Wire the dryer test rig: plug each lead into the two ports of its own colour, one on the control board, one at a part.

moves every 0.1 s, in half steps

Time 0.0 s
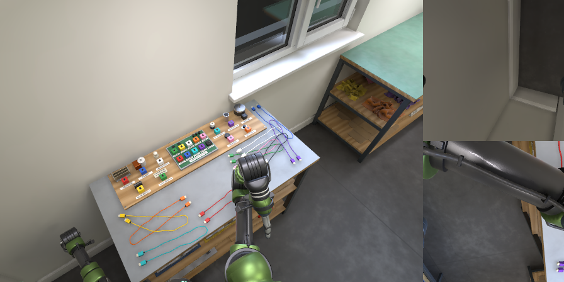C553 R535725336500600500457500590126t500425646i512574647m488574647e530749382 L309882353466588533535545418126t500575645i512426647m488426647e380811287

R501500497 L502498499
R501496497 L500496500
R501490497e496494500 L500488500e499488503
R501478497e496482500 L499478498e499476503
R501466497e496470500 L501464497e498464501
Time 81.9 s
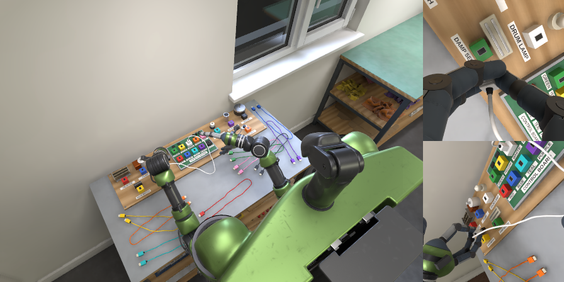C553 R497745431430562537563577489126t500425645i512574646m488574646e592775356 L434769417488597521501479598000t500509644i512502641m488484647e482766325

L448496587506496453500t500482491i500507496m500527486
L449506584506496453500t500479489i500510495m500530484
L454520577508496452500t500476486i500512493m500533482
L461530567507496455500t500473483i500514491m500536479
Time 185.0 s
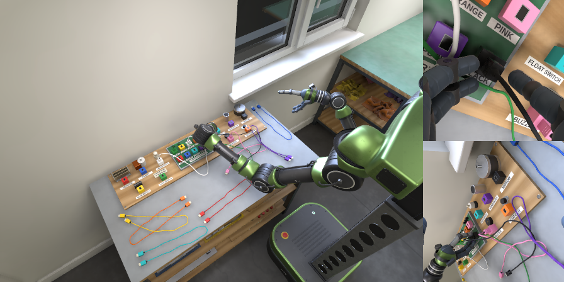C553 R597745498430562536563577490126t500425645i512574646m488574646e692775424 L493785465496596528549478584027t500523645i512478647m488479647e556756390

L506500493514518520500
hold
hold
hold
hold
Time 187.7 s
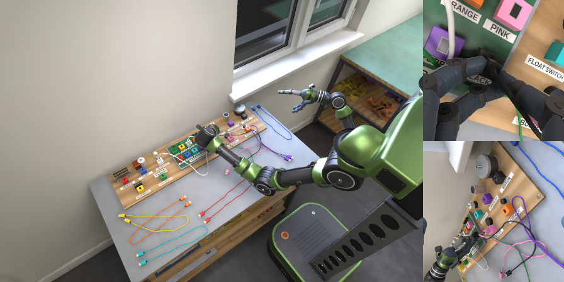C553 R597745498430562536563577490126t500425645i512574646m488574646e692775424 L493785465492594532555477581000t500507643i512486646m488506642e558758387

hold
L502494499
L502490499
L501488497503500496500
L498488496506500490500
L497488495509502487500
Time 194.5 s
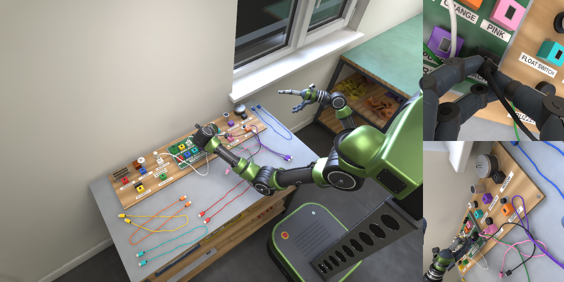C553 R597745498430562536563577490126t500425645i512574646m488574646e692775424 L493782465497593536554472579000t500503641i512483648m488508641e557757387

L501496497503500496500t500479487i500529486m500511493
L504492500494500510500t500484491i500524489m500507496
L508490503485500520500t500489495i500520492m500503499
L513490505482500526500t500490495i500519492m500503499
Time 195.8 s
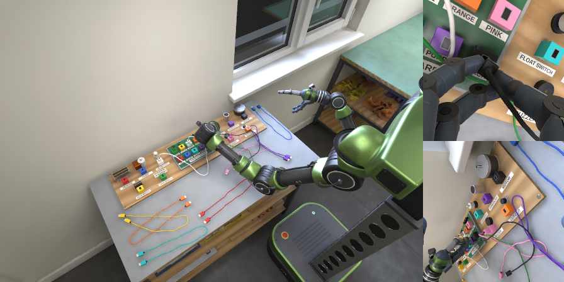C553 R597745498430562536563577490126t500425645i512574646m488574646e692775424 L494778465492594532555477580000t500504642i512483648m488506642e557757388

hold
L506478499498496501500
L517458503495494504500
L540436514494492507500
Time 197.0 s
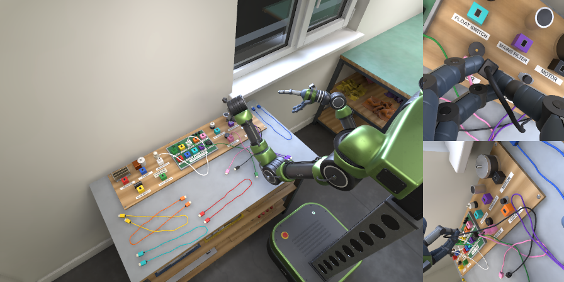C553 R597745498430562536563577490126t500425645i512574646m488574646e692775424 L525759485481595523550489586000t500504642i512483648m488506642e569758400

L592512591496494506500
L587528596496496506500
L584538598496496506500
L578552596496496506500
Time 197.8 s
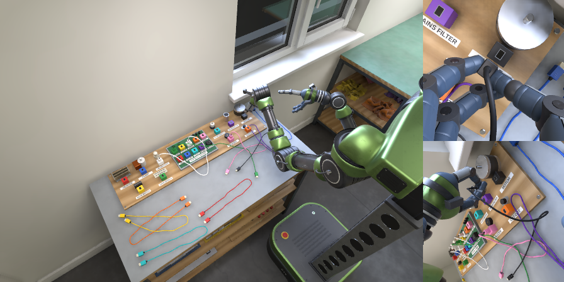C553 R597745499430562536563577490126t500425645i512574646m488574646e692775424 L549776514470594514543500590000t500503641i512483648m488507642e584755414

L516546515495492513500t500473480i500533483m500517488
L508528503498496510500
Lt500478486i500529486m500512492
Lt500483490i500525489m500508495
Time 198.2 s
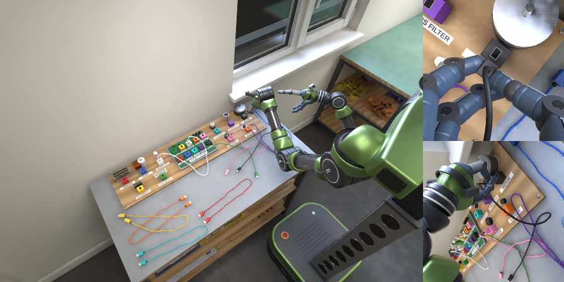C553 R597745498430562536563577490126t500425645i512574646m488574646e692775424 L551780515464593512541504591000t500503641i512483648m488507641e587755414

Lt500488494i500520492m500504498
L499498498500500500500t500489495i500519493m500503499
hold
hold
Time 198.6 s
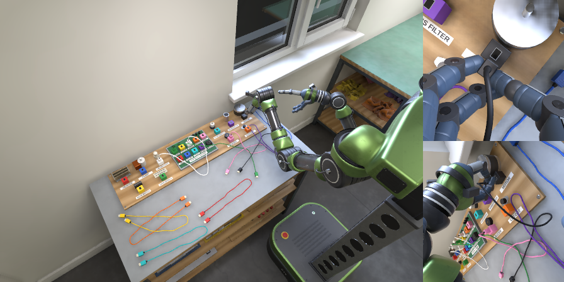C553 R597745498430562536563577490126t500425645i512574646m488574646e692775424 L550780515464593512541504591000t500504642i512483648m488506642e587755414

hold
hold
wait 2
L499502503
L494508507
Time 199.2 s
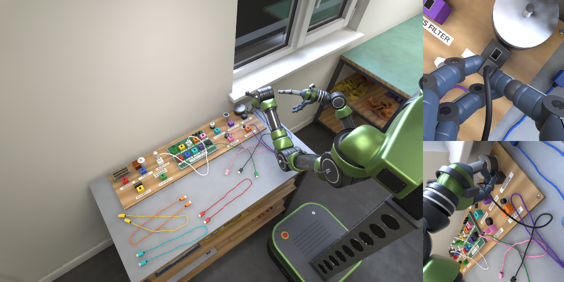C553 R597745498430562536563577490126t500425645i512574646m488574646e692775424 L550781515464593512541504591000t500504642i512483648m488506642e587755414

L491510509
L489512510
L489510510
L491510509
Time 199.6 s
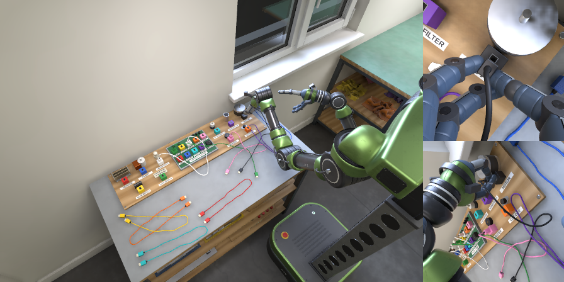C553 R597745499430562536563577490126t500425645i512574646m488574646e692775424 L549783517464593512541504591000t500504642i512483648m488506642e586754415

L494510505
L496510502
L500510500
L499510498
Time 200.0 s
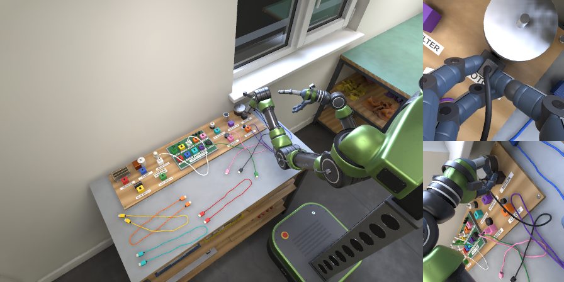C553 R597745498430562536563577490126t500425645i512574646m488574646e692775424 L548785518464593512541504591000t500504642i512483648m488506642e586754415

L501510497
L501510497m500505497
Lt500487493i500521491m500506496
Lt500483490i500524489m500509494
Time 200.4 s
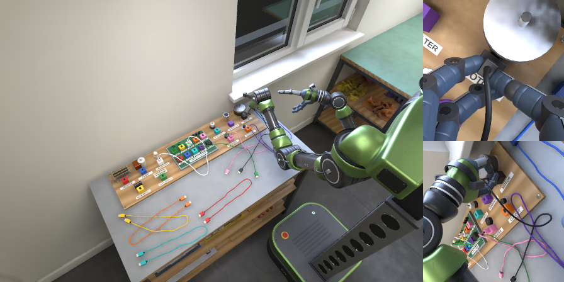C553 R597745498430562536563577490126t500425645i512574646m488574646e692775424 L548786518464592512541504591000t500503642i512483648m488506642e586754415

Lt500480488i500527488m500512493
Lt500477485i500530485m500514491
Lt500475482i500533483m500517489
Lt500473479i500536480m500519487
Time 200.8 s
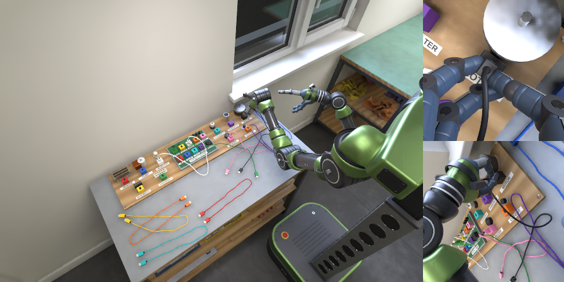C553 R597745498430562536563577490126t500425645i512574646m488574646e692775424 L548786518464592512541504591000t500502641i512483648m488507641e586754415

L501506497501498497500t500473480
L499510498503498492500
L498512496503500488500t500474481m500516488
L497514495504500485500
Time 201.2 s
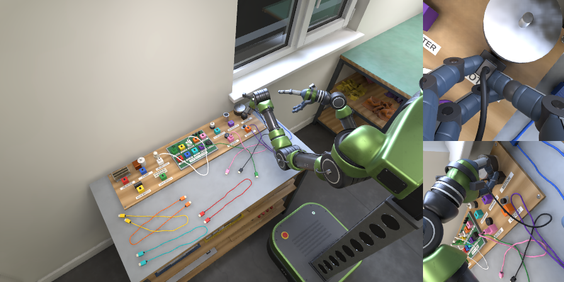C553 R597745498430562536563577490126t500425645i512574646m488574646e692775424 L547786518466593513540502592000t500502641i512483648m488509640e585754415

L498516496
L502518499496500500500
L507518501488500512500
L510520502481500525500
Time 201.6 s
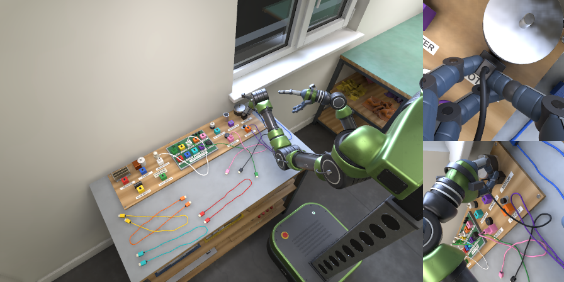C553 R597745498430562536563577490126t500425645i512574646m488574646e692775424 L547787518467594512540502592000t500501640i512482648m488509640e585753416

L510520502481500525500
L507518501486500518500t500475483i500537480
L504512498497500504500
L499512494507500488500
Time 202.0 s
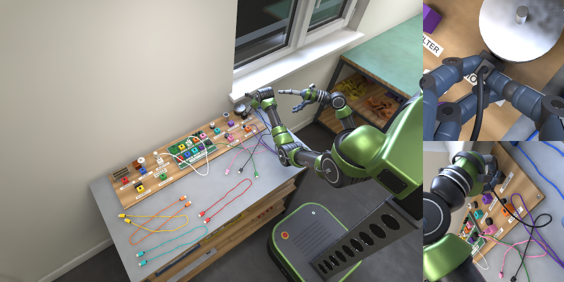C553 R597745498430562536563577490126t500425645i512574646m488574646e692775424 L548788519457590505539514591000t500501640i512482648m488509640e588752418

L496512491513500476500
L493514490517500470500
L496516491513500476500
L498520492506500488500
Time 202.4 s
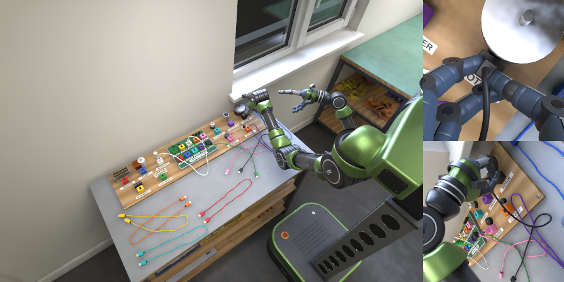C553 R597745498430562536563577490126t500425645i512574646m488574646e692775424 L548788518468594513540501592000t500501640i512483648m488509640e585754415

L503522496495500504500
L506524499484500518500
L509524500480500523500t500474481i500536481
L509522500483500519500
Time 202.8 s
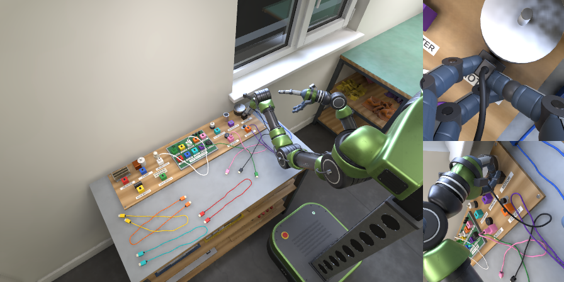C553 R597745498430562536563577490126t500425645i512574646m488574646e692775424 L548788519461592508540508591000t500501640i512482648m488509640e587752417

L505520497492500506500
L501518493504500489500
L498516492509500482500
L498518492
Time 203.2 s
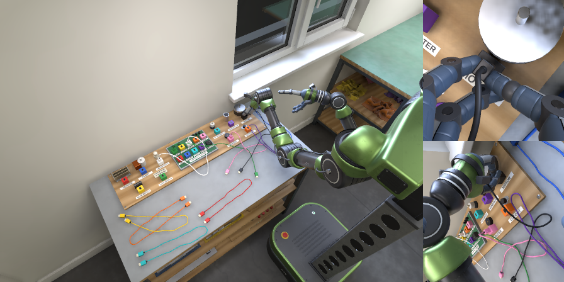C553 R597745498430562536563577490126t500425645i512574646m488574646e692775424 L548788519461592508540509591000t500500639i512481648m488510639e587752417

hold
hold
hold
L502514495
L502508495t500481488i500529488m500511493
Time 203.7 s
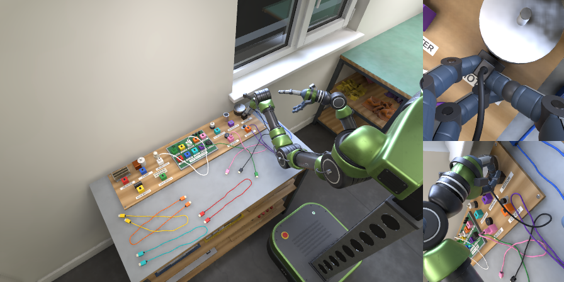C553 R597745498430562536563577490126t500425645i512574646m488574646e692775424 L548788519463592510540506591000t500500639i512481648m488510639e586753416

L502506495t500493496i500511497m500504498
Lt500501500i500499500m500499500
L504508494t500502500i500498500m500498500
Lt500503500i500497500m500498500
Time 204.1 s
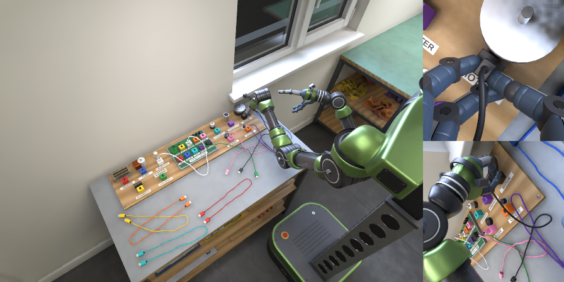C553 R597745499430562536563577490126t500425645i512574646m488574646e692775424 L548789519464593509540507591000t500503640i512479648m488508640e586753416

L502504495t500504500i500496500m500496500
Lt500512503i500493499m500479504
Lt500515505i500493499m500475506
Lt500517505i500493499m500474507
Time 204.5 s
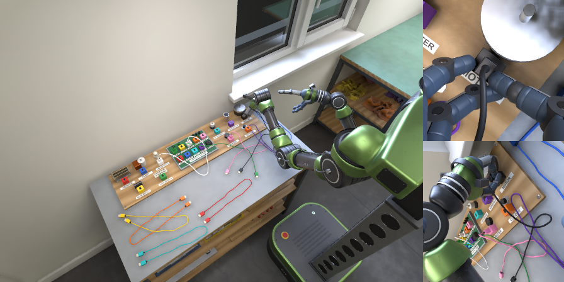C553 R597745498430562536563577490126t500425645i512574646m488574646e692775424 L548789518464593509540507591000t500505639i512474647m488501639e586753416

Lt500518506i500499500m500475509
Li500504500m500480507
Li500507501m500481507
Li500507500
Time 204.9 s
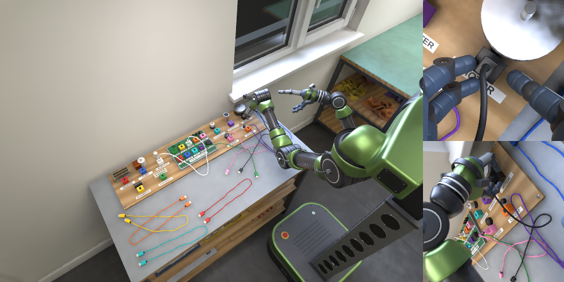C553 R597745499430562536563577490126t500425645i512574646m488574646e692775424 L548789518464593509540507591027t500521645i512476647m488478647e586753416

Lm500498501
Lm500502499
Lt500500501i500504499m500504499
hold
L501498497i500505499
L500496496
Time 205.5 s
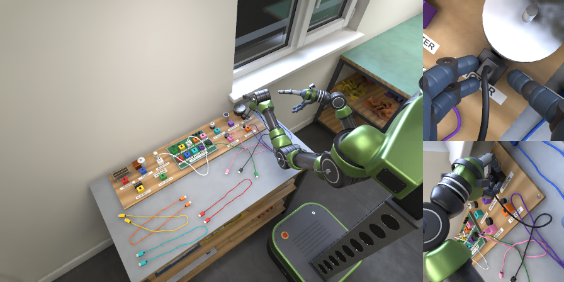C553 R597745498430562536563577490126t500425645i512574646m488574646e692775424 L548789518464593509540507591026t500522646i512478647m488480647e586753416

Li500506499
L500494496
L498494496
L497492495i500505498
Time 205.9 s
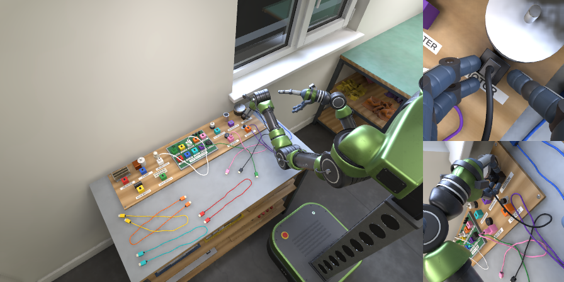C553 R597745498430562536563577490126t500425645i512574646m488574646e692775424 L547789517464593509540507591025t500522646i512480647m488480647e586754415

L496492495
Li500502499
Li500498501
Li500497501
hold
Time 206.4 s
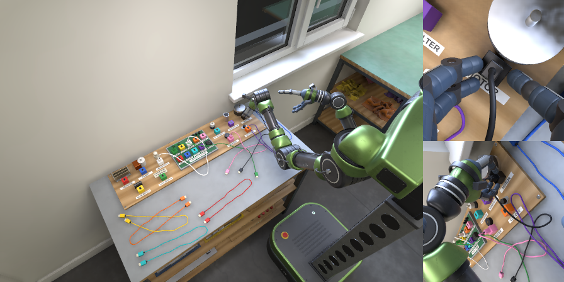C553 R597745499430562536563577490126t500425645i512574646m488574646e692775424 L547788517464593509540507591024t500522646i512481647m488480647e586754415

hold
hold
hold
L498498496
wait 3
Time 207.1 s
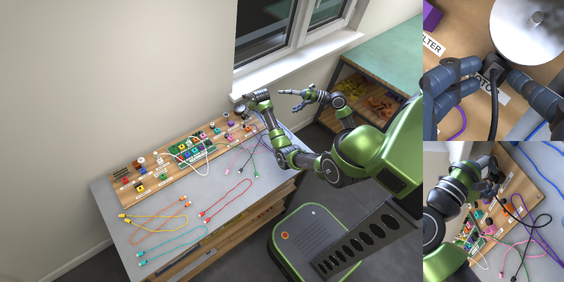C553 R597745498430562536563577490126t500425645i512574646m488574646e692775424 L547788517464593509540507591024t500522646i512480647m488480647e586754415

hold
L501492497
L503484496
L507468497
L511458495
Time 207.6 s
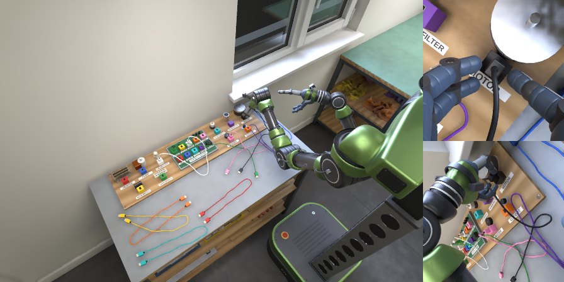C553 R597745498430562536563577490126t500425645i512574646m488574646e692775424 L547785517464593509540506591024t500522646i512480647m488480647e586753415

L509460496507502501500
L506472493512504503500
L504478489523506507500
L501476484531508510500
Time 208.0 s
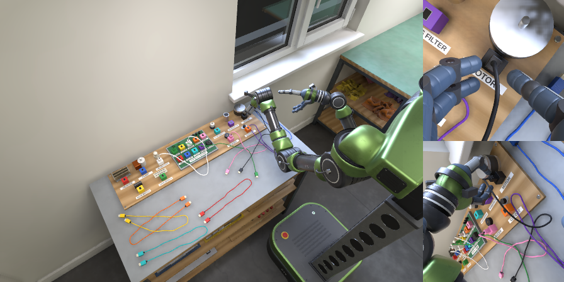C553 R597745499430562536563577490126t500425645i512574646m488574646e692775424 L548780516462591518542500591024t500522646i512480647m488480647e587756413

L501474475537508513500
L501470469540508514500
L498468459541508516500
L495468452539506517500
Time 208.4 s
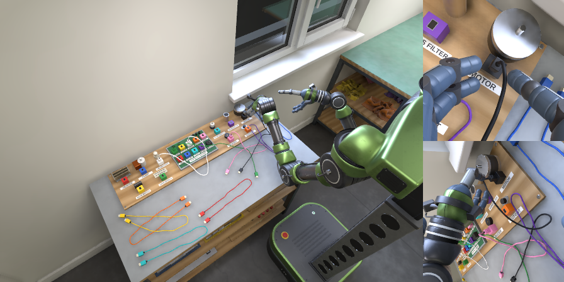C553 R597745498430562536563577490126t500425645i512574646m488574646e692775424 L548775511457581540547483586024t500522646i512480647m488480647e590764400

L491472443538504520500
L489474434536502520500
L486478427537502522500
L485480421536500525500
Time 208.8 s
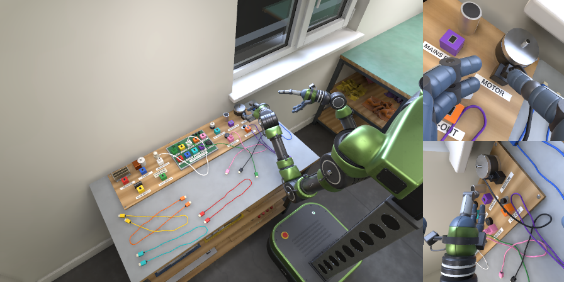C553 R597745498430562536563577490126t500425645i512574646m488574646e692775424 L546770501449565557552470580024t500522646i512480647m488480647e594771383

L482484416534496526500
L484488415534494526500
L484492415534490526500
L486494414533488527500
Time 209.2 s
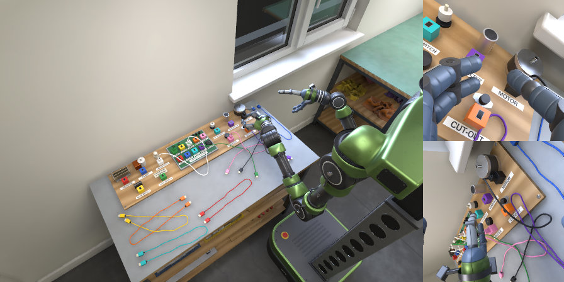C553 R597745498430562536563577490126t500425645i512574646m488574646e692775424 L543768487438544566554463575024t500522646i512480647m488480647e601775364

L488498413532482525500
L489502412529478524500
L491506411527474520500
L492510413521470517500
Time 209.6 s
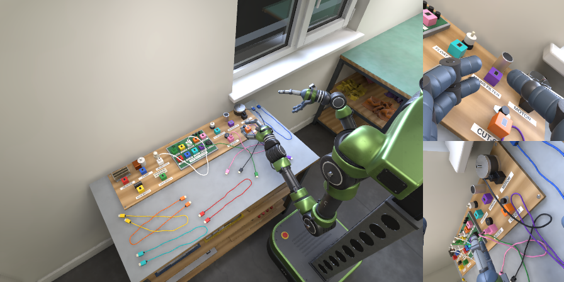C553 R597745498430562536563577490126t500425645i512574646m488574646e692775424 L540768472426524563550456575024t500522646i512480647m488480647e609775348

L492514426515470513500
L496510444511474508500
L497510457507478506500
L497510461504480505500
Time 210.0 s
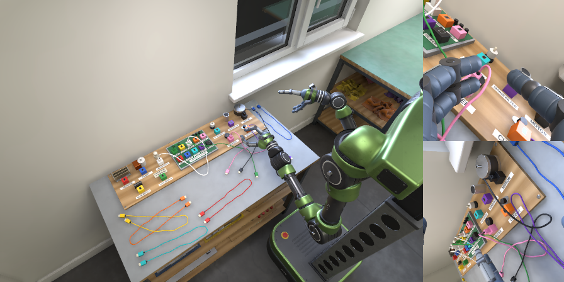C553 R597745498430562536563577490126t500425645i512574646m488574646e692775424 L539770462416516552540454579024t500522646i512480647m488480647e612773340

L495512456501476502500
L494516445496468502500
L495518438492460497500
L494520436487458495500
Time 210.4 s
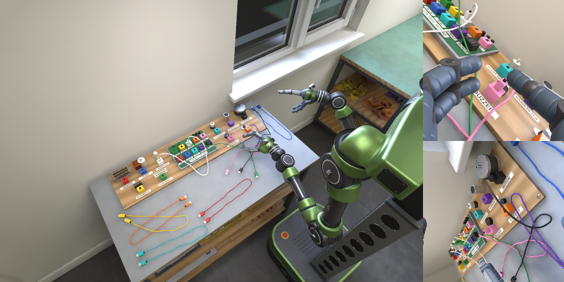C553 R597745498430562536563577490126t500425645i512574646m488574646e692775424 L538772453408517536525455586024t500522646i512480647m488480647e612773336

L494518441483458492500
L494516445481460492500
L497512451478462491500
L497510453477464489500
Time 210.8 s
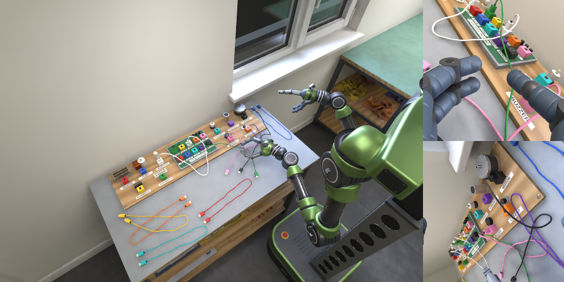C553 R597745498430562536563577490126t500425645i512574646m488574646e692775424 L537775444404524511502465594024t500522646i512480647m488480647e609773336

L497508457476464487500
L496508460475464485500
L495506462475466485500
L496508464476466482500
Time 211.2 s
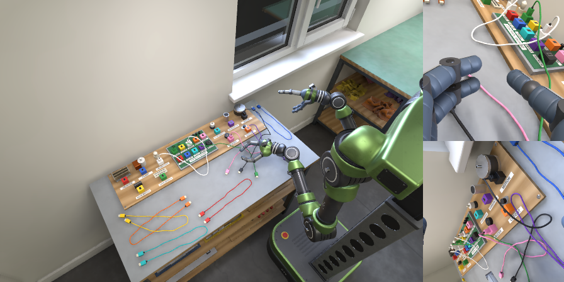C553 R597745498430562536563577490126t500425645i512574646m488574646e692775424 L536777436406532488481479596024t500522646i512480647m488480647e607774341

L498508468476466482500
L498508472475466481500
L498508477475468481500
L497506479475468481500
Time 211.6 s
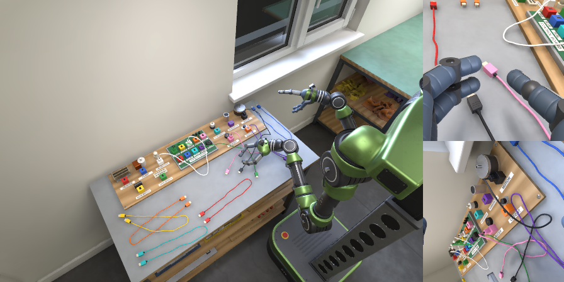C553 R597745498430562536563577490126t500425645i512574646m488574646e692775424 L535779431414539465461496592024t500522646i512480647m488480647e606775350

L497506484475470479500
L497504488475470479500
L498504492477474480500
L498502496480478481500
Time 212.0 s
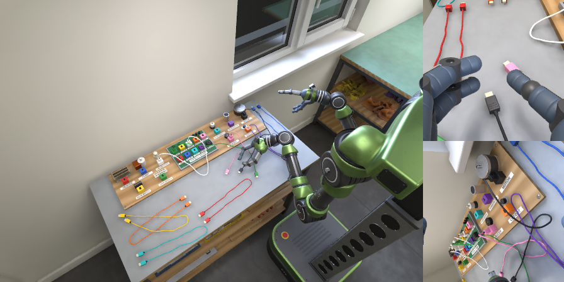C553 R597745498430562536563577490126t500425645i512574646m488574646e692775424 L535780429427542446447515584024t500522646i512480647m488480647e604775361

L499500498486482484500
L499498498490486487500
L501498497492492493500
hold
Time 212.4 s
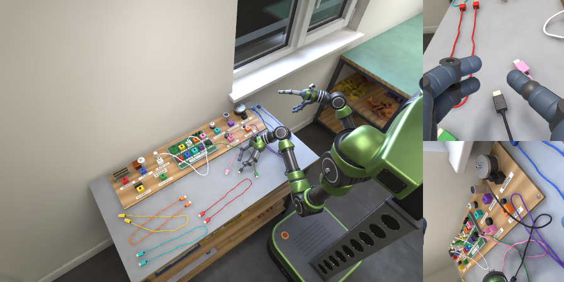C553 R597745498430562536563577490126t500425645i512574646m488574646e692775424 L535780429434542438442524578024t500522646i512480647m488480647e602775368

hold
hold
L499522498
L499546498
L498564496502498499500
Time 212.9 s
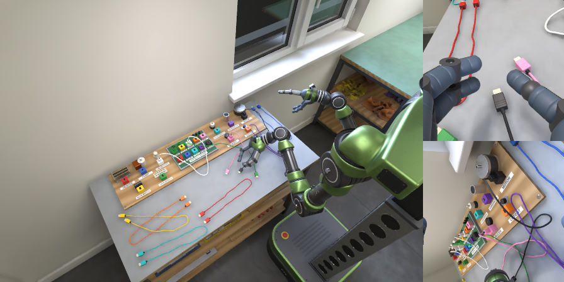C553 R597745498430562536563577490126t500425645i512574646m488574646e692775424 L535783428434542438442524578024t500522646i512480647m488480647e602775368

L498566496
L498560496
L499550498
L499536498
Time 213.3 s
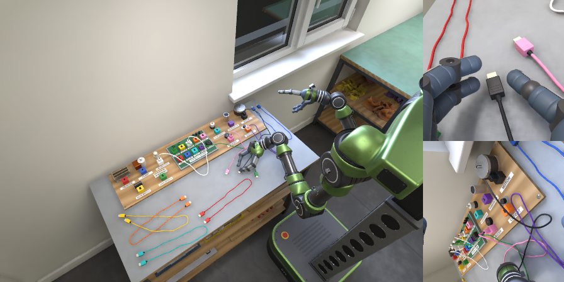C553 R597745498430562536563577490126t500425645i512574646m488574646e692775424 L535793428435543437442524577024t500522646i512480647m488480647e602775366

L500524500
L502514499
L502508499
L502504499
